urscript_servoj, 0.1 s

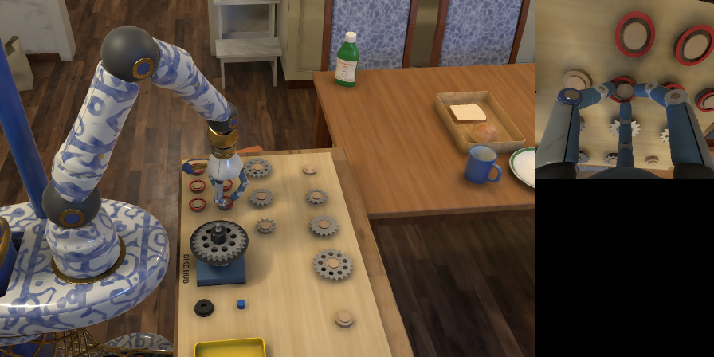R joints -8 23 26 125 -17 36 -22, 373 189 41, 0 0 -100, 37 93 0, 27, tips 0 -23 146, 18 12 145, -16 11 145. Torso joints 528. Base. Camera 353 -826 995, 9 75 -66, 99 -11 1
servoj([-0.1458, 0.3964, 0.4536, 2.1829, -0.2929, 0.6208, -0.3789])
rq_move(206)
set_thumb([0.000, -0.023, 0.146])
set_index([0.018, 0.012, 0.145])
set_middle([-0.016, 0.011, 0.145])
set_torso([0.528])
set_base([0.000, 0.000, 0.0000])

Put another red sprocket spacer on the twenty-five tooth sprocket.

servoj([-0.0761, 0.3045, 0.4962, 2.1833, -0.2206, 0.7018, -0.4658])
rq_move(233)
set_thumb([0.000, -0.016, 0.143])
set_index([0.011, 0.006, 0.141])
set_middle([-0.009, 0.005, 0.141])
